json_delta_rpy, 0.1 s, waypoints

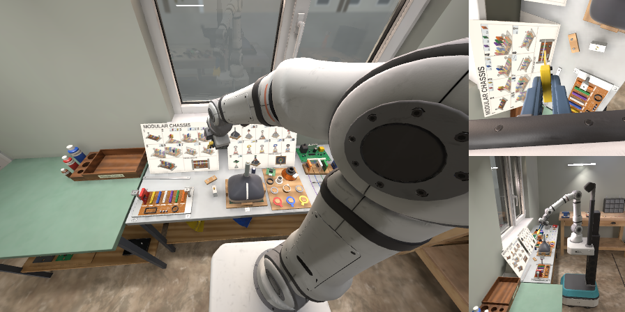R 484 198 357, 45 20 -87, -82 -29 -49, 11. Base. Camera 3 146 771, 69 -4 -72, -5 -100 0

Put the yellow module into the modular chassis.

{"arm": {"position": {"x": -13.6, "y": 120.9, "z": -30.0}, "rotation": {"roll": -4.3, "pitch": -2.9, "yaw": 22.4}, "grip": 0.00}}
